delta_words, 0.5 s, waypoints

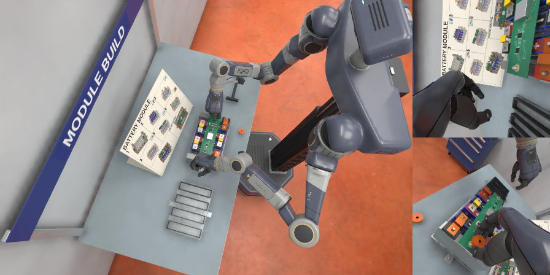R 105 1093 510, 0 100 0, -10 0 -100, 19, tips 16 29 124, 24 62 125, 6 64 125, -10 43 56, -22 42 51. L 15 1063 223, -44 80 -41, 68 0 -73, 13, tips 16 -27 125, 15 -66 125, 6 -43 74, -10 -40 66, -21 -39 60. Base. Camera 1244, 5 94 33, 100 -5 0

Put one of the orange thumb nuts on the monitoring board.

R right 1 down 6 away 1 cw 1 close 15t500512497i499495498m500493498r500500500l500500500 L right 0 open 1t500500500i500500500m500500500r500500500l500500500 B500500500
